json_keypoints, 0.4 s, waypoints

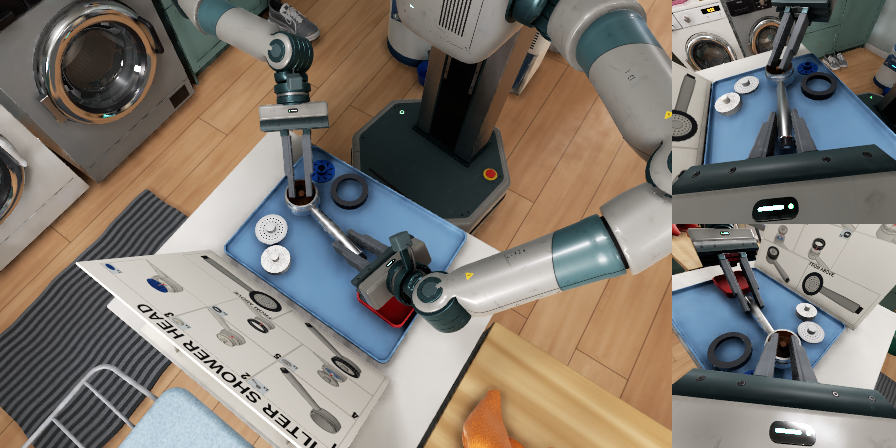R 597 55 47, 56 61 -57, 74 -68 0, 21. L 609 191 26, -6 -82 -58, -100 8 0, 26. Base. Camera 836 433 806, -28 -33 -90, -70 71 -4
{"right": {"points": [530.3, -17.9, 114.9, 582.0, 68.9, 46.9, 612.4, 40.8, 46.8]}, "left": {"points": [616.3, 288.7, 95.2, 586.0, 192.6, 26.2, 631.8, 189.1, 26.2]}, "base": [0.0, 0.0, 0.000]}

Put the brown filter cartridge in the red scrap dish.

{"right": {"points": [530.6, -18.0, 120.7, 590.0, 61.7, 52.7, 605.1, 47.9, 52.6]}, "left": {"points": [616.5, 288.9, 94.9, 599.1, 191.8, 25.9, 619.1, 190.3, 25.9]}}
